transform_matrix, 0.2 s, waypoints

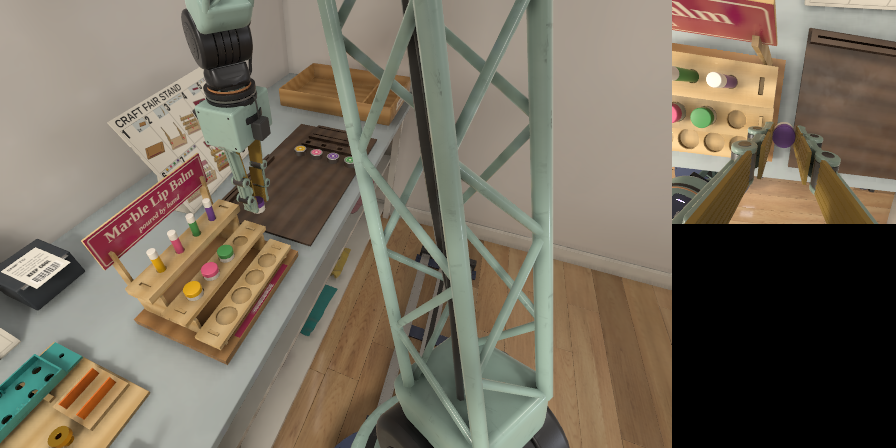R 630 -59 954, 2 -2 -100, 50 -87 2, 31. Base. Head -38 44. Camera 45 160 1443, 57 -44 -70, -61 -79 0
matrix: 0.868 0.497 0.018 0.630 0.497 -0.868 -0.018 -0.059 0.007 0.025 -1.000 0.954; gripper: 0.031
base: 0.000 0.000 0.000
head: -0.661 0.769

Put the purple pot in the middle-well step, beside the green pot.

matrix: 0.867 0.498 0.002 0.604 0.498 -0.867 0.000 -0.012 0.002 0.001 -1.000 0.951; gripper: 0.000
